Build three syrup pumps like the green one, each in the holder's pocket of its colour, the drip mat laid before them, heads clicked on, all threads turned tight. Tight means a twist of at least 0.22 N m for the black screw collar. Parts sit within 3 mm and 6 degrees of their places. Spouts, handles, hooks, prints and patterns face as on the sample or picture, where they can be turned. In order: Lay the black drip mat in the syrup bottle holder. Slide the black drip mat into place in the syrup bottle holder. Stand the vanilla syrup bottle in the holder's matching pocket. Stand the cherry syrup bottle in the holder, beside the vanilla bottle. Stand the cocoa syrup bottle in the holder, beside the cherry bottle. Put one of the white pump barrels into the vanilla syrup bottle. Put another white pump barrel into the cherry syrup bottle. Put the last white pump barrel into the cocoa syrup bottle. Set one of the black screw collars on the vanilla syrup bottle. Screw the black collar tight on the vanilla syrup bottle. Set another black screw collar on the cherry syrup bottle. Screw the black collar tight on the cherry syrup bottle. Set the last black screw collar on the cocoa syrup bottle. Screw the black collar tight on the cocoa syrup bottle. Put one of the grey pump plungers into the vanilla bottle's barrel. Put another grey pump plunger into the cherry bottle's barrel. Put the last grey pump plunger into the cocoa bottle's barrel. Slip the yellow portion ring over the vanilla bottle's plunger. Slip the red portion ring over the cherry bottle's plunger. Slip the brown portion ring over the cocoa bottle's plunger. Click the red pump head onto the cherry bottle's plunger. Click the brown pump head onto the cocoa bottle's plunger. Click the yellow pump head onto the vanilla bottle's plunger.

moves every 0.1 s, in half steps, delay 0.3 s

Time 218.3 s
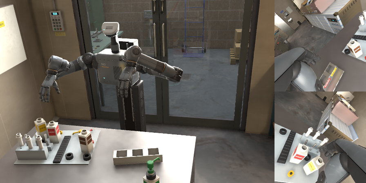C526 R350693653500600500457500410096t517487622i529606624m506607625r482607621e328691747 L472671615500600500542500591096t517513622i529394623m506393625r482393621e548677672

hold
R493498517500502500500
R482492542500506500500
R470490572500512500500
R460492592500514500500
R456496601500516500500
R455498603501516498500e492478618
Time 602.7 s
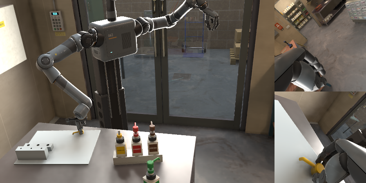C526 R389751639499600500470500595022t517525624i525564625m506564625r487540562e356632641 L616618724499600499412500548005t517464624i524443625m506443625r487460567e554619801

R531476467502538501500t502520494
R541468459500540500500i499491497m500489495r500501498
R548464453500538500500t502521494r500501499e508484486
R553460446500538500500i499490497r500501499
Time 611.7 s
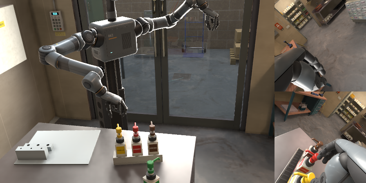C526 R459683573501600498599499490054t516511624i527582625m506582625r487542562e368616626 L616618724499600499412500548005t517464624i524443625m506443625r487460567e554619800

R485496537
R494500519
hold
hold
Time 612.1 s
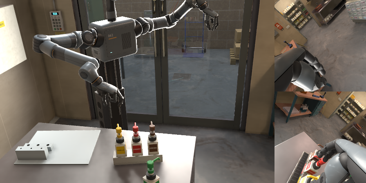C526 R454677586501600498599499490060t517509624i527585624m506585625r487540566e360602634 L616618724499600499412500548005t517464624i524443625m506443625r487460567e554619800

hold
hold
hold
R499498502
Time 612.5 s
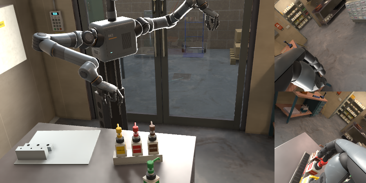C526 R453677588500600499599499490060t517509624i527585624m506585625r487540566e359600636 L616618724499600499412500548005t517464624i524443625m506443625r487460567e554619800

R499498502
hold
R499500502
hold
hold
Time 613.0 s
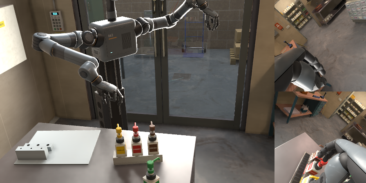C526 R453677588500600499599499490060t517509624i527585624m506585625r487540566e359600636 L616618724499600499412500548005t517464624i524443625m506443625r487460567e554619800

R509514478t500505500i499494500m500495499
R517528453502500501500e520554467
R523546434t500505500i499494500m500495500e532570459
R528560423t500504500i500496500m500495500e544580458
R525564430502500501500t500504500i500498500m500498500e545574465
R521556444t501518497i499492499m500492498r500500498
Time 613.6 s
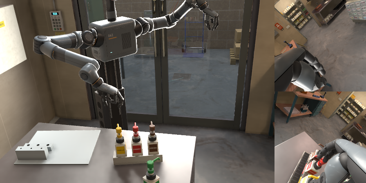C526 R455680584500600499599500490053t517512624i527581624m506582624r487540566e361605633 L616618724499600499412500548005t517464624i524443625m506443625r487460567e554619801

R514542462t500501500i500500501m500499500r500500501
R507528477t501511498i500494499m500493499r500500499
R502514490t500492501i500503500m500503501r500500501
Ri500502500
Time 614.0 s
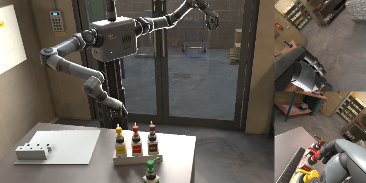C526 R460693569500600501600500490041t517519623i526576624m506577624r487540566e371621625 L616618723499600499412500548005t517464624i524443625m506443625r487460567e554619800

Rm500504501
hold
R500504500
R499520502502500501500
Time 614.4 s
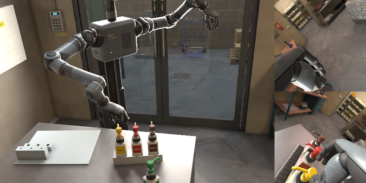C526 R461697566500600501600500490039t517520623i526575624m506576624r487540566e374625623 L616618724499600499412500548005t517464624i524443625m506443625r487460567e554619801

R497538501
R497542501
R500536500
R498520499
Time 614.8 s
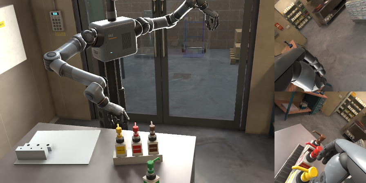C526 R461698566500600501599501490044t517516623i526577625m506577624r487540566e374625623 L616618724499600499412500548005t517464624i524443625m506443625r487460567e554619800

hold
hold
hold
Rt500503500i500497500m500497500
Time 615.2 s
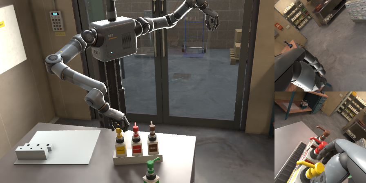C526 R461706566499600502599501490044t517516623i526577625m506577624r487540566e376629623 L616618724499600499412500548005t517464624i524443625m506443625r487460567e554619800

Rt500505500i500495500m500495500
Rm500495500
Rt500504500i500495500m500495500
Rt500504500i500495500m500495500
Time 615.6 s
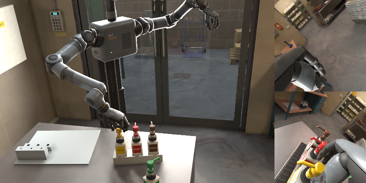C526 R460706567499600501599501490043t517517623i526576625m506577625r487540566e375629623 L616618724499600499412500548005t517464624i524443625m506443625r487460567e554619800

Ri500495500m500495500
Rt499503500i500495500m500495500
Rt499504500i500495500m500495500
Ri500495500m500495500
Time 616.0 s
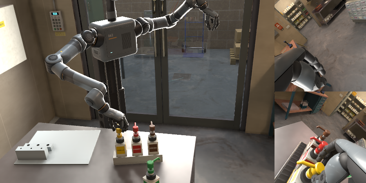C526 R460706566499600501599501490031t517522623i526570625m506570625r487540566e375629623 L616618724499600499412500548005t517464624i524443625m506443625r487460567e554619800

Rt500501500i500499500m500499500
Rt501505499i500499499m500499499
Rt501509498i500497499m500497498r500500497
R500500500500502500500t501511498i500495499m500496498
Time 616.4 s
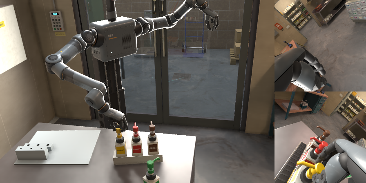C526 R461706566499600501599501490024t516524624i525565625m506565625r487540566e375629623 L616618724499600499412500548005t517464624i524443625m506443625r487460567e554619800

R500500500500506500500t501510498r500500497
R500500500500512500500t501510498i499494499m500494499r500500497
R500500500500516500500m500494498r500500497
R498500499500516500500r500500497
R500500500500512500500r500500497
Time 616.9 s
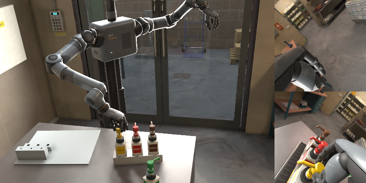C526 R461706566499600501599501488023t517526623i525565625m506565624r487540564e375629623 L616618724499600499412500548005t517464624i524443625m506443625r487460567e554619800

R500500500500510500500
Rr500501498
hold
hold
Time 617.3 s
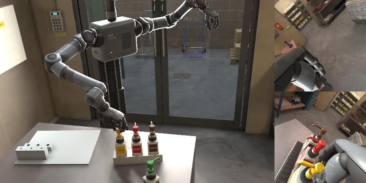C526 R461706566500600501597501477022t517526624i525565625m506564624r487540560e374628624 L616618724499600499412500548005t517464624i524443625m506443625r487460567e554619800

Rt500505499i500497499m500498499
Rt499500500i500499500m500499500r500499501
Rt500499500i500501500m500501500
Rt500499500i500502500m500502500
Rt500498500i500503500m500503500
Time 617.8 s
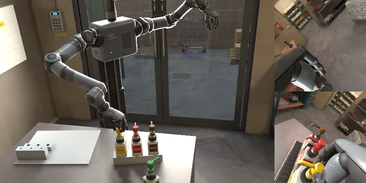C526 R461706566500600501597501475023t517525624i525565625m506565624r487541558e373628624 L616618724499600499412500548005t517464624i524443625m506443625r487460567e554619800

Rt500497500i500503500m500503500
Rt500492500i501510500m500509500r500500503
Rt500489500i501513500m500512500r500500505
Rt500493500r500500505
Rm500506500r500500504
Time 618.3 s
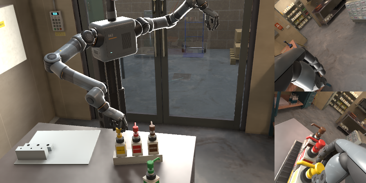C526 R461706566500600501597501475030t517522624i525568625m506568625r487540559e373628624 L616618724499600499412500548005t517464624i524443625m506443625r487460567e554619800

Rr500500503
hold
hold
hold
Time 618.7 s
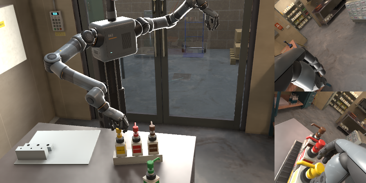C526 R461706566500600501597501475050t516514624i527580625m506580625r487540565e373628624 L616618724499600499412500548005t517464624i524443625m506443625r487460567e554619800

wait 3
R500498500
R500486500
R500466500
R500458500
R500464500
R500476500
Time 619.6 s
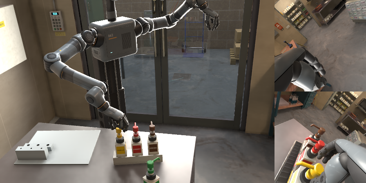C526 R461704566500600501597501475050t516513624i527580625m506580625r487540566e373627624 L616618724499600499412500548005t517464624i524443625m506443625r487460567e554619800

hold
hold
hold
hold
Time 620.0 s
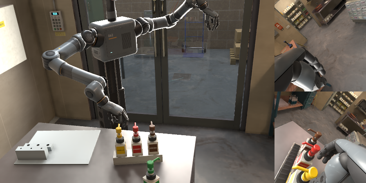C526 R461697566500600501597501475050t516513624i527580625m506580625r487540566e372624624 L616618724499600499412500548005t517464624i524443625m506443625r487460567e554619800

R499476502t500497500i500502500m500502500e496480500
R498450506t500495500i500505500m500505500
R494428515
R488424530
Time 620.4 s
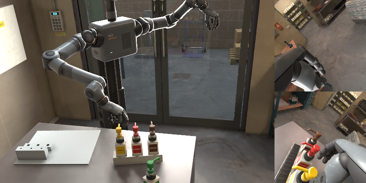C526 R461697566500600502597501475050t516513624i527580625m506580625r487540566e372624624 L616618724499600499412500548005t517464624i524443625m506443625r487460567e554619800

R482432549
R474454567
R473472569
R477486560
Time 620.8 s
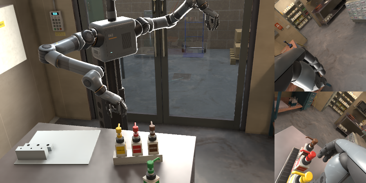C526 R459681571500600501597500475059t516509624i527585625m506585625r487540566e368615626 L616618724499600499412500548005t517464624i524443625m506443625r487460567e554619801

R483496545
R490498530
R494500515
hold
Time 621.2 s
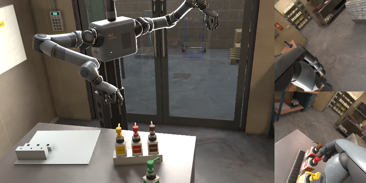C526 R454676584500600501597500475060t516509624i527585625m506585625r487540566e360601634 L616618724499600499412500548005t517464624i524443625m506443625r487460567e554619800

hold
R500500500
hold
hold
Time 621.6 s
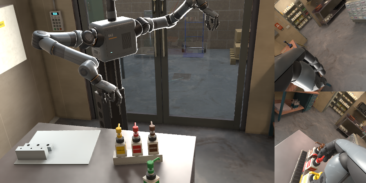C526 R453676587500600501597501475060t516509624i527585625m506585625r487540566e359597637 L616618724499600499412500548005t517464624i524443625m506443625r487460567e554619800

hold
hold
hold
hold
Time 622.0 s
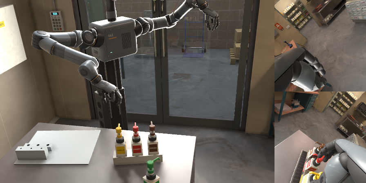C526 R453676587500600501597501475060t516509624i527585625m506585625r487540566e359598637 L616618724499600499412500548005t517464624i524443625m506443625r487460567e554619801

hold
hold
hold
hold
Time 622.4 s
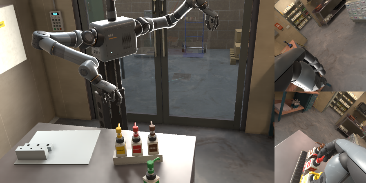C526 R453676587500600501597501475060t516509624i527585625m506585625r487540566e359598637 L616618724499600499412500548005t517464624i524443625m506443625r487460567e554619801

done
